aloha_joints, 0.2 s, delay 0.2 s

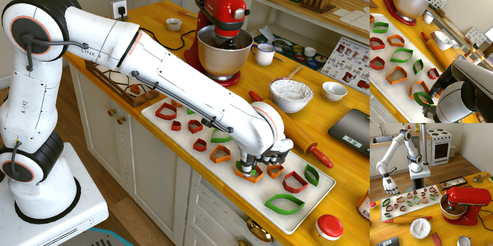R joints 43 13 106 28 59 -105, 543 -277 997, 1 -1 -100, 94 34 0, 6, tips 21 49 176, 22 90 177, 9 62 94, -14 59 84, -31 58 76. Torso joints 501. Base. Camera 39 -600 1649, 47 58 -67, 81 -58 6
[0.752, 0.232, 1.855, 0.495, 1.023, -1.829, 0.04, 0.021, 0.049, 0.176, 0.022, 0.090, 0.177, 0.009, 0.062, 0.094, -0.014, 0.059, 0.084, -0.031, 0.058, 0.076, 0.501, 0.000, 0.000, 0.000]

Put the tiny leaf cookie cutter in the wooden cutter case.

[0.557, 0.014, 2.105, 0.539, 0.840, -1.598, 0.00, 0.021, 0.054, 0.175, 0.022, 0.085, 0.176, 0.009, 0.063, 0.092, -0.014, 0.060, 0.083, -0.030, 0.058, 0.075, 0.501, 0.000, 0.000, 0.000]
